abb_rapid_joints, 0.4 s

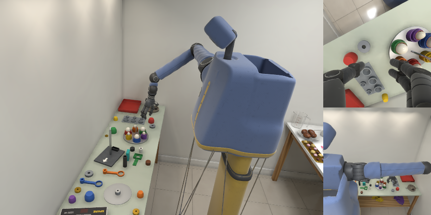R joints 57 92 -92 111 -49 -14 49, 469 -682 918, 13 -1 -99, 56 83 6, 65, tips 0 -45 177, 15 43 178, -15 43 178. Torso joints 922. Base. Camera 407 1218 1979, -3 -89 -46, -100 -1 8
MoveAbsJ [56.6,91.6,-91.7,110.9,-49.2,-14.1,48.6], vmax, fine, tool0;
g_MoveTo 65.3;
Set_thumb [0.0,-44.8,176.9];
Set_index [15.2,43.2,177.8];
Set_middle [-15.2,42.9,178.3];
Set_torso [921.6];
Set_base [0.0,0.0,0.0];

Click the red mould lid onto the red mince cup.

MoveAbsJ [55.0,92.2,-90.7,102.3,-52.6,-7.8,58.0], vmax, fine, tool0;
g_MoveTo 65.8;
Set_thumb [0.0,-44.4,176.9];
Set_index [15.2,42.9,178.5];
Set_middle [-15.2,42.7,178.3];
